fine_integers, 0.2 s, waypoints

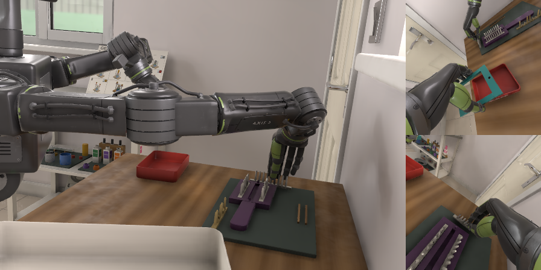R 625 -209 841, -5 15 -99, 38 92 12, 0, tips 16 41 124, 22 54 125, 4 52 125, -13 48 122, -28 50 109. L 379 -40 901, 0 0 -100, -95 30 0, 83, tips 14 1 125, 21 -97 125, 4 -97 125, -12 -97 122, -28 -93 107. Base. Camera 235 -1020 1137, 25 94 -24, 97 -23 7
62453,-20941,84113,-5782,-29977,-2165,0,1551,4060,12367,2157,5404,12506,432,5170,12466,-1286,4843,12203,-2775,5000,10896,37944,-3951,90067,-18607,25311,-18,8345,1449,125,12456,2103,-9713,12545,420,-9726,12527,-1232,-9718,12174,-2809,-9316,10743,0,0,0

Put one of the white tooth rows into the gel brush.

62473,-21008,84147,-5785,-29975,-2173,0,1551,4860,12067,2057,4904,12306,437,4968,12456,-1273,4650,12104,-2767,4994,10896,37932,-3934,90085,-18608,25198,-46,6875,1623,-4874,11765,2007,-6520,12542,468,-8121,12436,-1200,-8926,12267,-2808,-9413,10762,3,3,3
